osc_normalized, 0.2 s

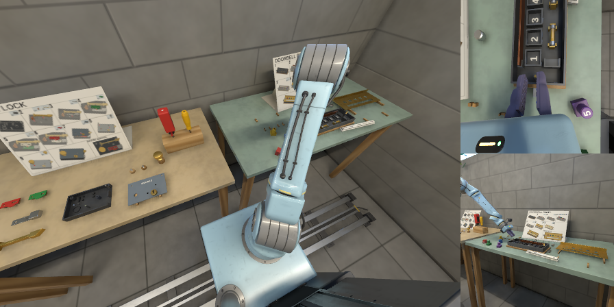R 433 -482 81, 13 -70 -71, -98 -19 0, 16. Base. Camera 10 157 614, 57 -23 -79, -38 -93 0

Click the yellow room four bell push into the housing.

[0.048, 0.342, -0.010, -0.002, -0.002, 0.088, 0.55, 0.000, 0.000, 0.000]
